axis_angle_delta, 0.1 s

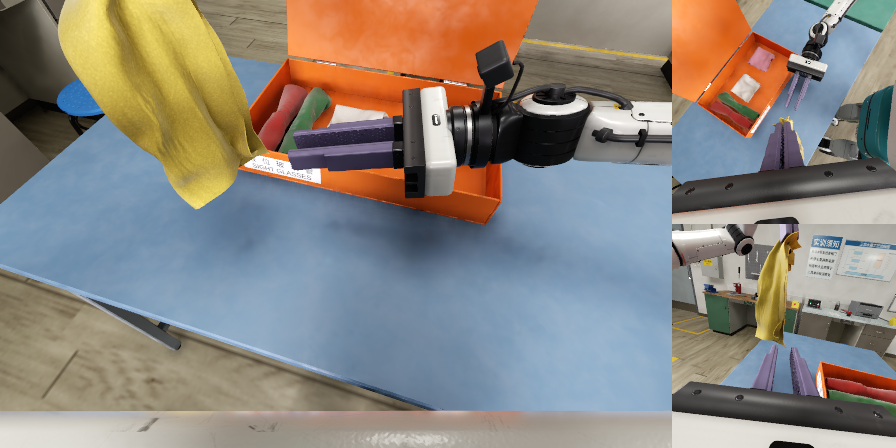R 431 39 205, 11 97 -20, 99 -11 0, 23. L 421 134 396, 17 -39 -91, -92 -40 0, 3. Base. Head 0 55. Camera 142 0 462, 57 0 -82, 0 -100 0

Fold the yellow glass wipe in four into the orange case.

right position: 0.1 1.0 -0.3; rotation: 0.76 0.05 -0.65 0.1
left position: 0.0 0.0 0.0; rotation: -0.17 0.18 -0.97 0.1; gripper: 0.0
base: 0.0 0.0 0.0
